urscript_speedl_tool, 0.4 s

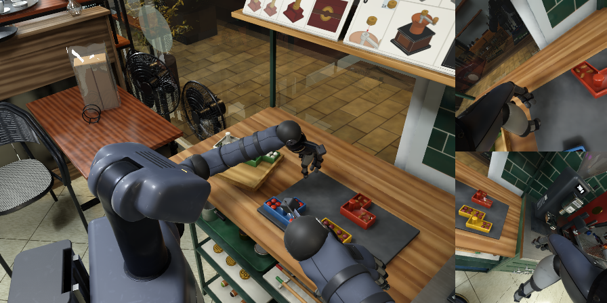R 188 671 437, 0 100 0, 95 0 31, 96, tips 15 -12 123, 21 106 124, 4 106 125, -13 107 122, -28 104 102. L 219 824 958, -1 100 -4, -71 -3 -70, 30, tips 15 -24 125, 24 -70 126, 6 -69 126, -10 -40 66, -22 -39 59. Base. Camera 1761, -4 60 80, 100 7 0

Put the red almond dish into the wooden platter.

speedl(in_tool([0.000, 0.000, 0.000, 0.00, 0.00, 0.00]), a=5) # right
rq_move(0) # right
set_thumb([0.000, 0.000, 0.000]) # right
set_index([0.000, 0.000, 0.000]) # right
set_middle([0.000, 0.000, 0.000]) # right
set_ring([0.000, 0.000, 0.000]) # right
set_little([0.000, 0.000, 0.000]) # right
speedl(in_tool([0.277, -0.003, 0.008, 0.04, -0.07, 1.05]), a=5) # left
rq_move(174) # left
set_thumb([0.000, 0.000, 0.000]) # left
set_index([0.000, 0.000, 0.000]) # left
set_middle([0.000, 0.000, 0.000]) # left
set_ring([0.000, 0.000, 0.000]) # left
set_little([0.000, 0.000, 0.000]) # left
set_base([0.000, 0.000, 0.000])
